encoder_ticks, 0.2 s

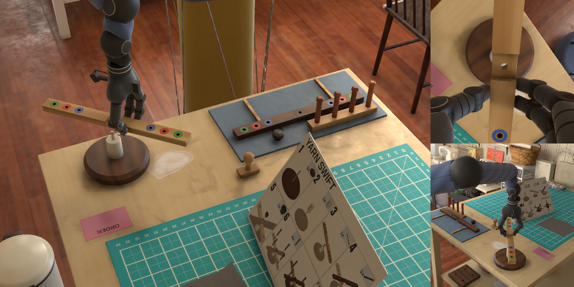R joints 117 43 -126 92 -74 19 -15, 826 -387 1063, -2 -1 -100, -87 49 1, 30, tips 0 -26 176, 15 27 178, -15 26 177. Torso joints 741. Base. Camera 2104 -316 2163, -72 9 -69, 15 99 -2
3385,2533,616,3092,1203,2268,1874,30,0,-26,176,15,27,178,-15,26,177,741,0,0,2048

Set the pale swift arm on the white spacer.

3379,2536,613,3085,1206,2258,1868,15,0,-8,169,15,12,173,-15,12,173,741,0,0,2048
